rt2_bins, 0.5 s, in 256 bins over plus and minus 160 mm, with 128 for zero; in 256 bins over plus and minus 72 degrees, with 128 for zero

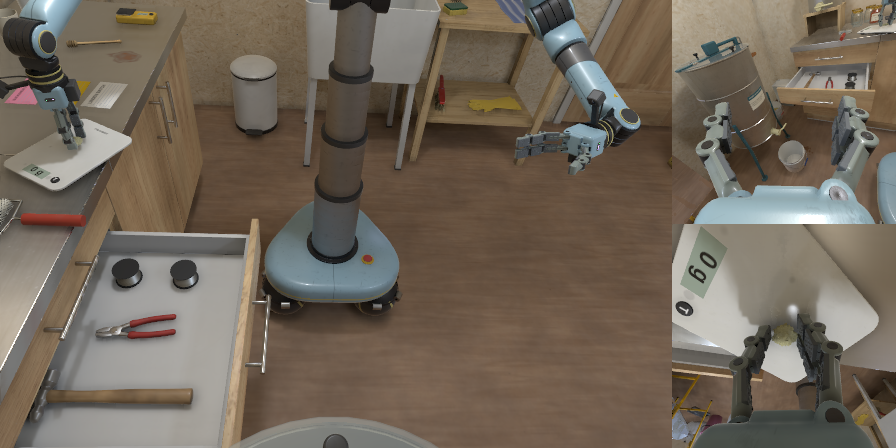R 285 -639 908, 0 1 -100, -97 -23 0, 31. L 443 349 1026, 47 -88 -7, -86 -43 -28, 104. Camera 1147 -125 1550, -69 8 -72, 3 100 8

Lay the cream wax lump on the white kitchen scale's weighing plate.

0 129 128 119 128 128 128 200 128 128 128 128 128 128 0
